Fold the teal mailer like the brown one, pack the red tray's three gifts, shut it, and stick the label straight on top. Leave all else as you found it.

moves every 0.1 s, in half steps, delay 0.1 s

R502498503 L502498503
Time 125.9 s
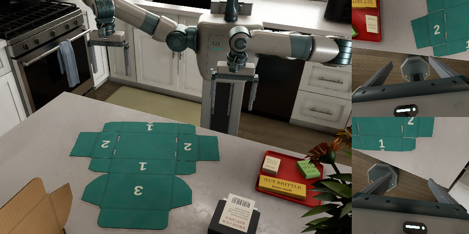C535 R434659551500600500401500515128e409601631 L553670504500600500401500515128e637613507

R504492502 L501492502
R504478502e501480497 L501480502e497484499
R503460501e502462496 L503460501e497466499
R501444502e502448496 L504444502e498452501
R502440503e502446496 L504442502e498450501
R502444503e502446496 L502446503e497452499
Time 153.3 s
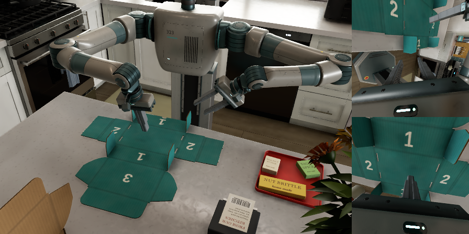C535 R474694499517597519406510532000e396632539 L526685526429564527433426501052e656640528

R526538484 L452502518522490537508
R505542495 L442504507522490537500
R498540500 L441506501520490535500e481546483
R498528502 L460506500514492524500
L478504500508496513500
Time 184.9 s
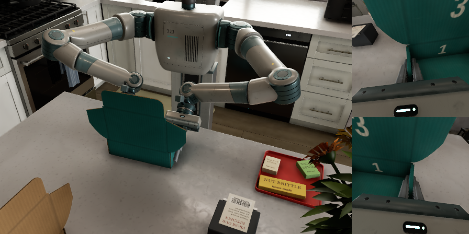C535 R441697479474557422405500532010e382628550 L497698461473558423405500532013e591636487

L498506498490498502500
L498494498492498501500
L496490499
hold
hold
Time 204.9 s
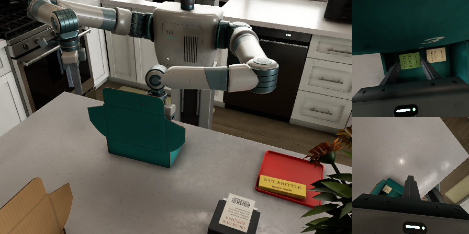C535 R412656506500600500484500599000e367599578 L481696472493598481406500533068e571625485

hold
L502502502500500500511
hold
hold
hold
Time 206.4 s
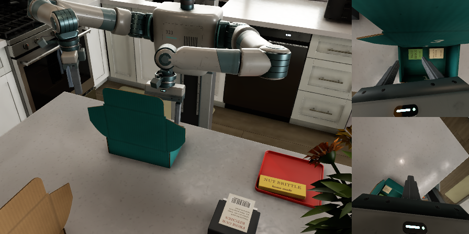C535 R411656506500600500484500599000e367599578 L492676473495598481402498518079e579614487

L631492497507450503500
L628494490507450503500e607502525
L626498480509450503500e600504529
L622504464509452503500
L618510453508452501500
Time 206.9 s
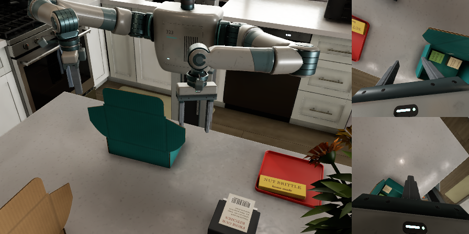C535 R412656506500600500484500599000e367599578 L519675471498599485402495481079e603614491

L612514443506452501500
L610516440506452501500
L610516438507452503500
L611516438507452503500e555514528
L612516438505452503500
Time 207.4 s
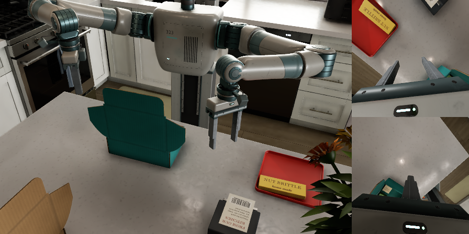C535 R412656506500600500484500599000e367599578 L543678458500600491415495448079e620618498

L610516438504450501500
L609514436504450501500
L609516436506452501500
L609516436507452503500
L608516438505452503500
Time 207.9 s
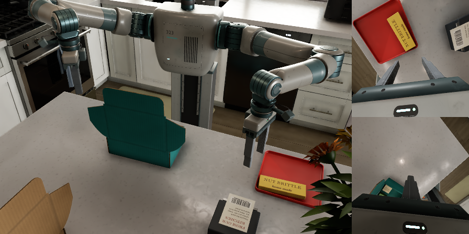C535 R412656506500600500484500599000e367599578 L567682444501600496439497420079e629622503

L606516438504452501500
L598514444504456501500
L571510460502468500500
L537504480500482500500
L511498494
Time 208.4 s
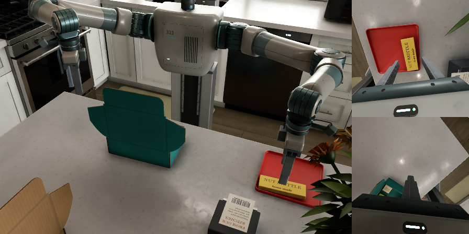C535 R412656506500600500484500599000e367599578 L587685432500600500467500406079e632625505

L502496500
hold
hold
L496522503500500500485e493500495
L494546503e493512493
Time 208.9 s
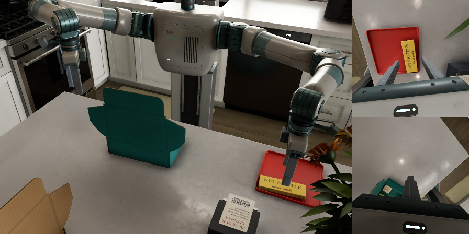C535 R412656506500600500484500599000e367599578 L588685431500600500468500405076e632625505

L495562505
L497562505
L499550504
L501534504
L501518506
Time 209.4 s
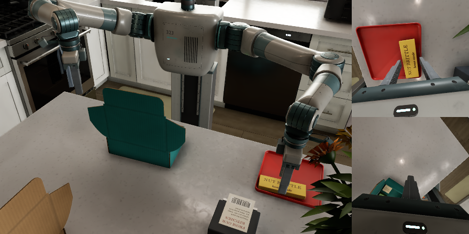C535 R412656506500600500484500599000e367599578 L587698432500600500468500405064e632628505

L502506512
L503500518
L506498523
L505502519
L504506512
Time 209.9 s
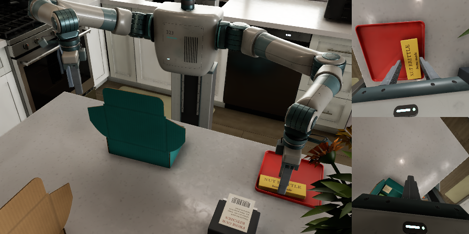C535 R412656506500600500484500599000e367599578 L588700434500600500468500405064e634630506

L501508506
hold
hold
hold
hold
L498498502500500500487
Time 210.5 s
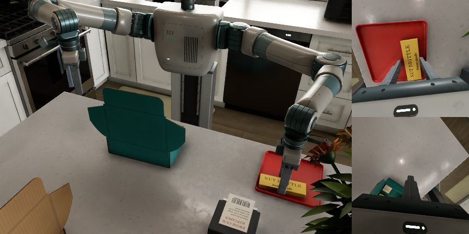C535 R412656506500600500484500599000e367599578 L589701435500600500468500405064e636630507

hold
hold
L500498502500500500497
hold
L500498502500500500490
L500498502500500500490
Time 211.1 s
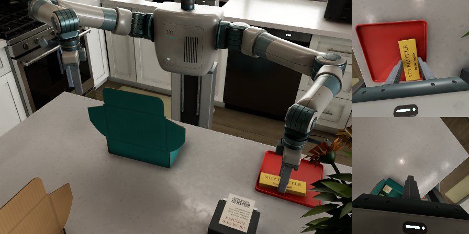C535 R412656506500600500484500599000e367599578 L589701435500600500468500405051e635630507

hold
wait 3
L500498502500500500510
L500498502500500500509
hold
hold
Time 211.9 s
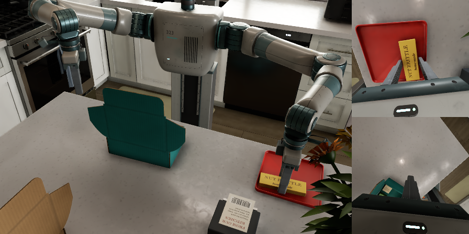C535 R412656506500600500484500599000e367599578 L589701435500600500468500405058e635630507

hold
hold
L498496502500500500492
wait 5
L499490504
L499480504
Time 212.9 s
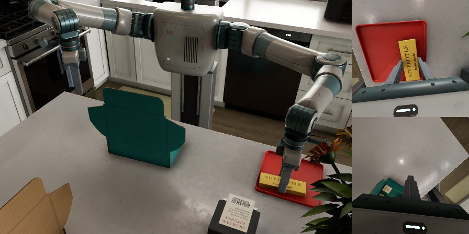C535 R412656506500600500484500599000e367599578 L589701435500600500468500405051e635630507

L500468502
L500460502
L500468502
L498480502
hold
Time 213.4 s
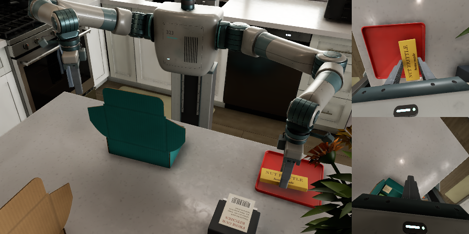C535 R412656506500600500484500599000e367599578 L589695435500600500468500405051e635628507

L498496502
hold
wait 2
L497470505
L491444508
L470430517
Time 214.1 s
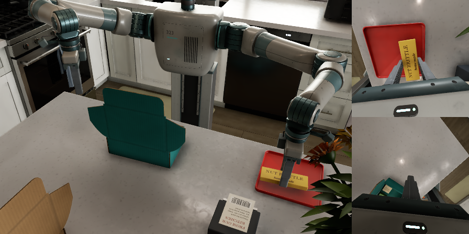C535 R412656506500600500484500599000e367599578 L589693435500600500468500405051e635628507

L446440529
L416456544
L395470553
L382476561e462480476
L379478564
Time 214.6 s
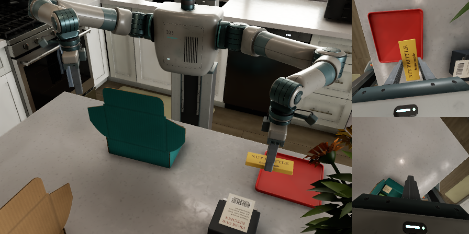C535 R412656506500600500484500599000e367599578 L574683442500600500468500405051e633624505

L377478564500502500500
L377480564
L377480564
L379480564
L379480564e421480464
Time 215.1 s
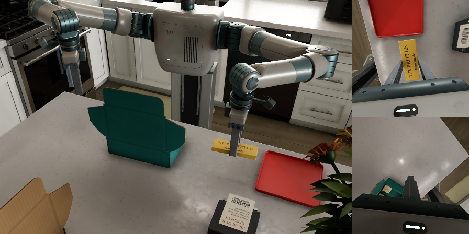C535 R412656506500600500484500599000e367599578 L547679456500600500468500405051e622620499

L379482564e420480466
L379486564e412476468
L376488562
L376492560
L376496560
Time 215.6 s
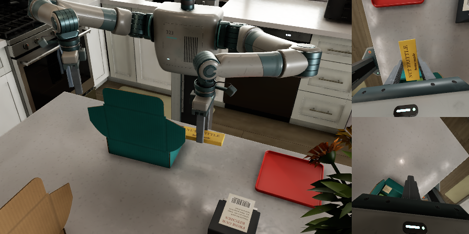C535 R412656506500600500484500599000e367599578 L521676469500600500468500405051e605615492

L376498560
L376498562
L376498560500502502500
L378498560e381488493
L384504557
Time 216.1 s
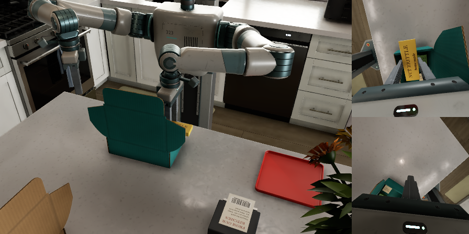C535 R412656506500600500484500599000e367599578 L494676481500600500467500406051e581613487

L395514551
L422540541
L450564526
L478584514
L495592505
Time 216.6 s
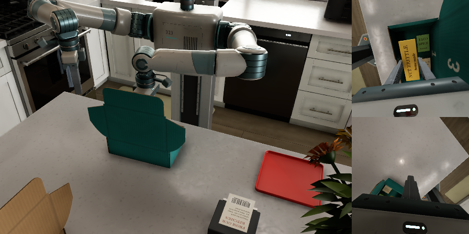C535 R411656506500600500484500599000e367599578 L475683490500600500467500406051e561614487

L501590504
L502578502
L500554502
L500528502
L502510502
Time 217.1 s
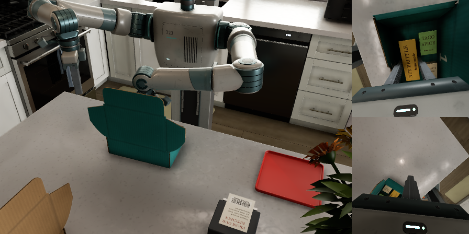C535 R411656506500600500484500599000e367599578 L474700490500600500467500406051e559625485

R504494501 L504500501500500500507
R513472492500506500500 L504498501
R523446482500510500500 L502492502
R532426473500514500500 L502460502
R536420472500514500500 L504422499
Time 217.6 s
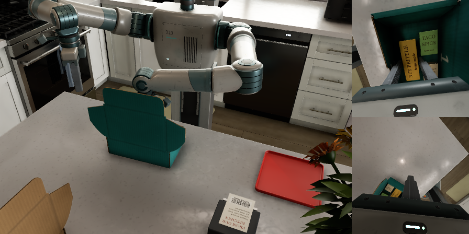C535 R413651504500600500488500599000e369597577 L474701490500600500467500406058e559626485

R536418472500514500500 L506392499
R534420472498516502500 L512382496500502500496
R540428469500516502500e553456463 L532392485500504500500
R545438464500518500500e556458461 L556410471500508500496
R554452459500520500500 L582428456500510502500
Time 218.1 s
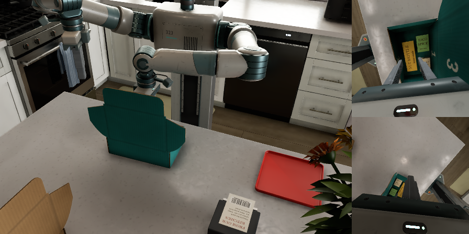C535 R420635498500600500499500600000e378588570 L477679489500600500465500406050e561615486

R563462453498524500500 L597440448500514502496e592476505
R567472451498526502500 L601446445498516502500
R571478450498526500500 L595450450499520504497
R571480450500526500500 L584454458499526504500
R571482448500524500500 L575456464501532504500
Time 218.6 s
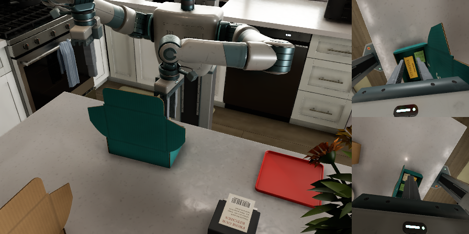C535 R434628487500600500517500598000e392581560 L497667478497600500455498411043e580609488

R571484448500522500500 L564460471501538506500
R571488448498520500500 L559462476499540506495
R571492448498516500500 L555464479499542508500
R571496448498510500500 L554464481499544506500
R571500448 L554464481499544508500
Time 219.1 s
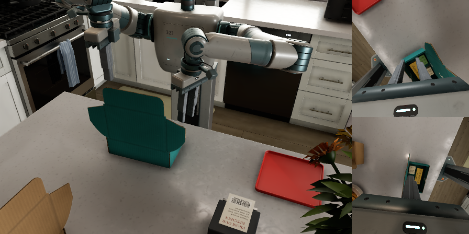C535 R449625475500600501532499595000e408579549 L510659471492600501431495427038e595610490

R571502448 L554464481499544506496
R569504450 L552464482499544508500
R563504453 L548466484499542506500e530500509
R544504469 L533476489499530504500e519496507
R524500484 L517486495
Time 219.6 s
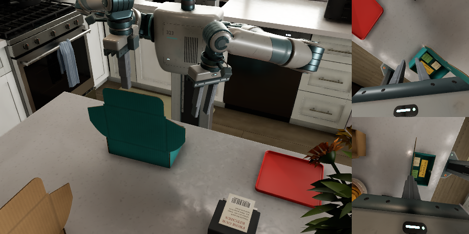C535 R464626464500600501533499594000e427581539 L522652467487599504412490453034e605611493

hold
hold
L496496503500500500500
L500498502
L500498502
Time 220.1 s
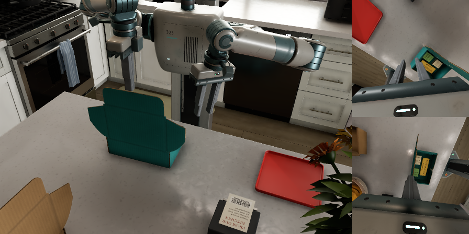C535 R466626462500600500533500594000e432582537 L523651466487599504410490457034e606610494

hold
hold
L497498505
R495498505 L497498505
hold
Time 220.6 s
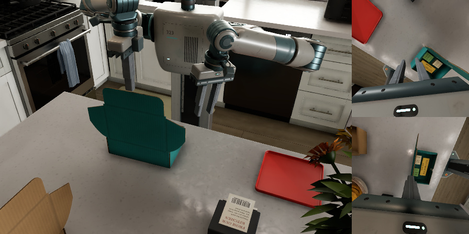C535 R466626462500600500533500594000e432582537 L523651466487599504410490457034e607610494

hold
hold
R502512510 L494498499502492500500
R505524515 L489498494504486501500
R505530515 L484496490507480503500
R502524514e486506500 L482496489507478503500
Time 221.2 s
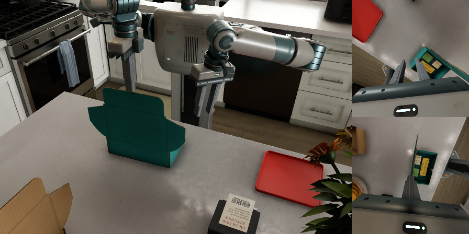C535 R466628463500600500533500594000e430582538 L522651466487599505412490453034e606610493

R505514517e489500506 L484496488507478503500
R506512525 L484496488506478501500
R509516531 L484498488507478503500
R509520533 L482498487507478503500
R510528537 L484498486505478503500
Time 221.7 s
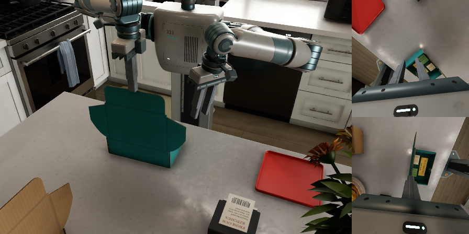C535 R467629467500600499533501594000e426581540 L519650463484598508421492439034e603610492

R513536541 L484496486504478501500
R512546539 L484496486506478501500
R510556535 L481498485507478503500
R508564527 L481500485507478503500
R506558525 L483498484507478503500
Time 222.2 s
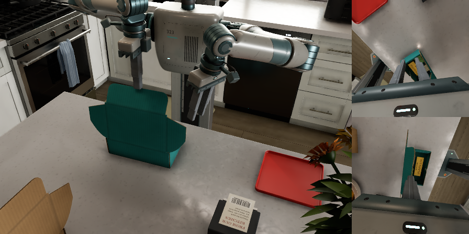C535 R470633475500600499533501594000e420581542 L516650460480598509432493427034e600610492

R506550525 L484494490507480503500
R506546523 L485492492505480503500
R502546514 L484494490504478501500
R499544504 L484498488506478501500
R497540494 L484498486506478501500
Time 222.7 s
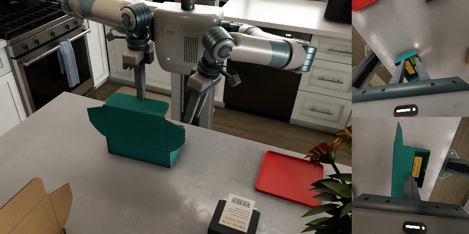C535 R472644480500600500533500594000e415584543 L512649457477597511445496417034e598610491

R497532494 L484498486507478503500
R497522496 L484496486507478503500
R498508500 L484496488507478503500
R499490504 L484496488505478503500
R501472506 L484496490505480503500
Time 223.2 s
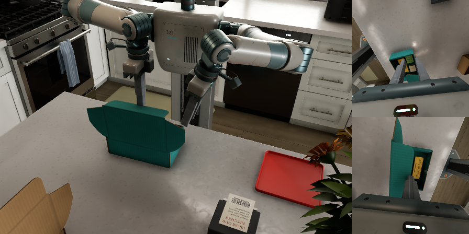C535 R472650479500600500533500594000e414587541 L509649453474596512459500409034e595610490

R499454504 L489498494502486502500
R496442501
R477432496499500496500
R452432491497500492510e483482519
R417452501496502486507 L498496502500500500500
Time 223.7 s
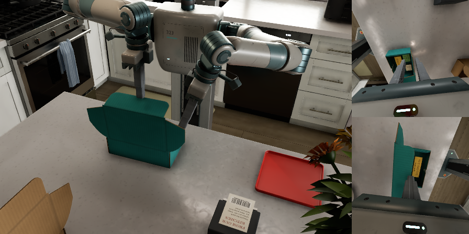C535 R471641479500600500533500594000e415583543 L507649451471595511468501405034e594610490

R389476514493502483503
R372494523493500479500
R370506523492500477511 L497498505
R377522518494500477500
R388540510494502477516e405560552
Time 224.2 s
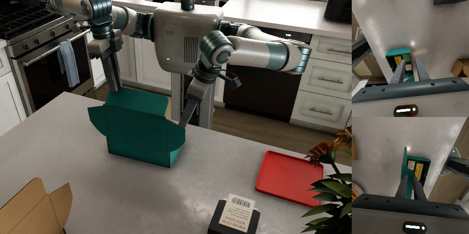C535 R449636480513599496534500594020e395586554 L507649451471595511468501405034e594610490

R399560500495502479500
R412570492495502481500
R440556493496500486500
R467532495497500492500
hold
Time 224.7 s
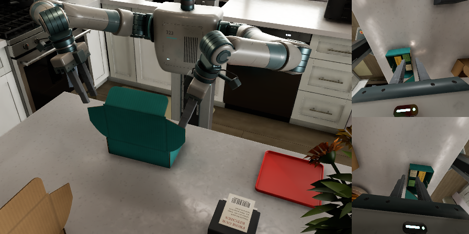C535 R428647480529595492534498594036e378599563 L507649452471595511468501405034e594610490

hold
hold
hold
hold
hold
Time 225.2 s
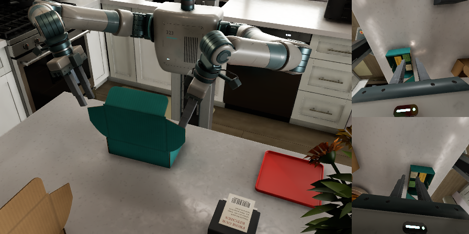C535 R426649480530595491534498594036e376601564 L507649452471595511468501405034e594610490

hold
R504498501
L504498501
R504498501
hold
hold
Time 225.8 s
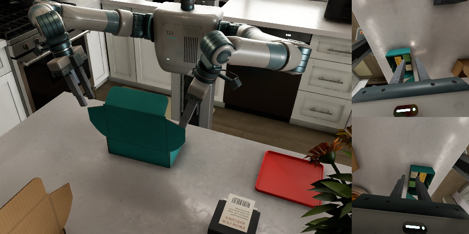C535 R427649479529595491534498594036e377601564 L507649451471595511468501405034e594610490

hold
R508518501500500500496 L495520505500500500497
R514540498500500500492 L489540508500498500494
R519558495 L483558509e495526493
R519558495500500500472 L483558507502498500472e493524493
R514538498 L489540506
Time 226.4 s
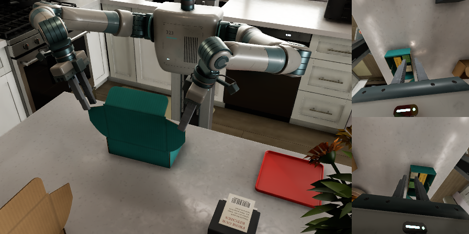C535 R429654479529595491534498594028e376603563 L506654452471595511469502405028e594613489

R508522501
hold
hold
hold
R508522497502504500500 L492522503502500500500
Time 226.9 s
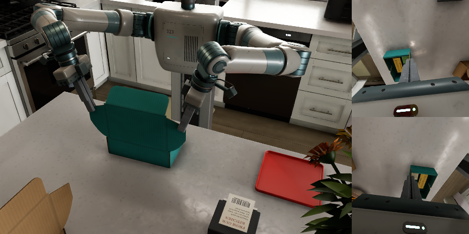C535 R430656479529595490534499594002e376604562 L505657453471595510470501405001e594614489

R511522502500516500500 L495520509500486500500
R514522510500534500500 L497520517500468500500
R519522517498554500500 L496520527500446500500
R524522524498570500500e482476537 L496522535498430500500
R531522527498580500500 L492522540498422500500
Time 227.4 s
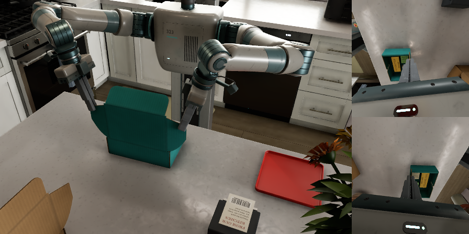C535 R430656480527595485549500587002e374603565 L506657454470595505485500401001e598613490

R535522527498584498500 L491522542500418500500
R538520524502584498500 L487520543504418499500
R538520520504584497500 L484518539506418499500
R539518516506582497500 L480518538508418499500e469464499
R540518512506582497500e553448465 L477518534508418499500
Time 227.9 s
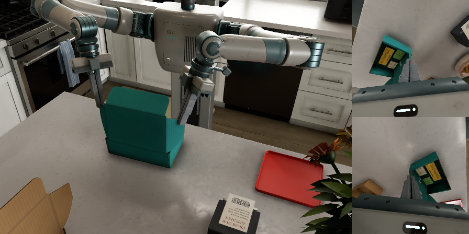C535 R436657485512594468591503542002e373594572 L504658462470594482545497411002e605609494

R539516506508582497500e562448458 L475516530508418499500
R539516502507582495500e573452450 L472516527508418499500
R538516498507582495500 L469516521510418498500
R536518496505580495500 L471516519508420501500
R531520501500562498500 L479520520503438504500
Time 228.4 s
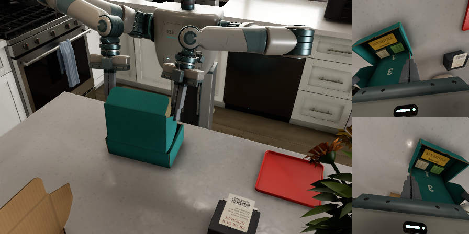C535 R443657486493593465598500481002e386582566 L499658467484593468589499454001e594599493

R522524511492538501500 L489524522493460507500
R516530522481518505500 L502530526481482509500
R513536530473504508500 L511536533473494510500
R512540535468496513500 L516540534467504511500
R508542537468490515500e507500491 L518540534465510510500
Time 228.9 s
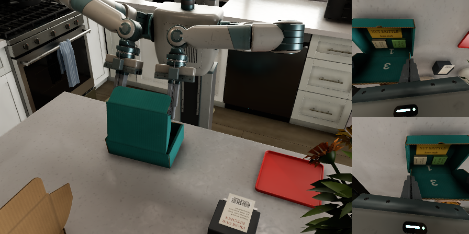C535 R448660488479587455588497453002e394576562 L496660471489587452598502481001e588596493

R505542534468488517500e513508480 L517542530465512508500
R505540530470490515500e516516471 L514540526469510507500
R503532522482492511500 L509532519481508505500
R502520512495496505500 L506520511494504503500
R501512506 L503512506502502500500
